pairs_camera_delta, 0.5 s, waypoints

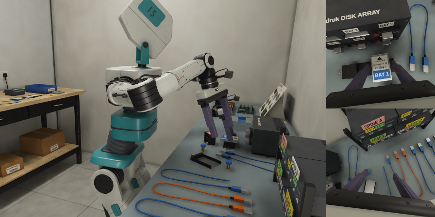R 223 78 927, 30 95 13, -72 31 -63, 94. L 370 149 1345, 29 95 10, -34 20 -92, 84. Base. Camera 478, 4 -98 -22

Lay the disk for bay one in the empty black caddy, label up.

L: position x=+0 y=-17 z=-4 rotation rx=+0.0 ry=-0.1 rz=+0.0 grip=-25 | base forward=+0 left=+0 turn_left=+0.0
